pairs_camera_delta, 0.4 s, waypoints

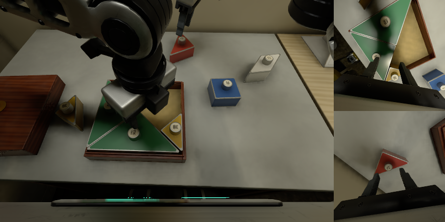R 55 -279 512, -15 47 87, -43 76 -48, 56. L -47 5 334, -8 46 89, 68 -62 38, 56. Base. Head 0 58. Camera 1257, 0 -53 -85

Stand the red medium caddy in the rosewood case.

R: position x=-2 y=-1 z=+2 rotation rx=+0.5 ry=+0.0 rz=+0.1 | L: position x=-139 y=-27 z=+17 rotation rx=-3.1 ry=+1.5 rz=-2.8 | base forward=+0 left=+0 turn_left=+0.0
